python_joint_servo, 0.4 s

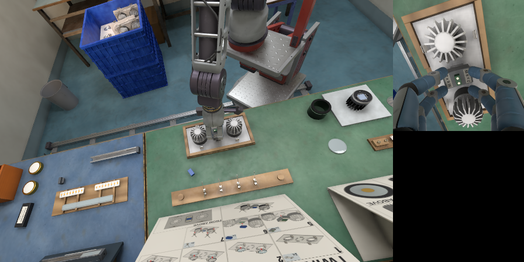R joints -22 32 123 0 25 -16, 703 166 56, 0 0 -100, 79 61 0, 33, tips 18 -25 146, 18 24 146, -18 24 146, -18 -27 147. Torso joints 412. Base. Camera 926 407 655, -25 -43 -87, -66 73 -17
arm.servo_j([-0.377, 0.555, 2.145, -0.006, 0.445, -0.273])
arm.gripper.move(0.033)
arm.move_thumb(0.018, -0.025, 0.146)
arm.move_index(0.018, 0.024, 0.146)
arm.move_middle(-0.018, 0.024, 0.146)
arm.move_ring(-0.018, -0.027, 0.147)
torso.move(0.412)
base.move(0.000, 0.000, 0.000)

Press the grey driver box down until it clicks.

arm.servo_j([-0.377, 0.551, 2.148, -0.008, 0.446, -0.386])
arm.gripper.move(0.065)
arm.move_thumb(0.018, -0.041, 0.146)
arm.move_index(0.018, 0.041, 0.146)
arm.move_middle(-0.018, 0.041, 0.147)
arm.move_ring(-0.018, -0.041, 0.146)
